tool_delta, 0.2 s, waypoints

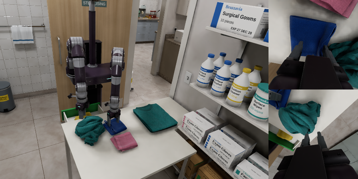R -274 805 1020, 0 100 1, -13 1 -99, 30. L -68 966 1165, 0 100 0, -79 0 -61, 70. Base. Camera 1815, 5 48 87, 99 -10 0

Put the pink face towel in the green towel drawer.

R500500500 L500500500 B500500500
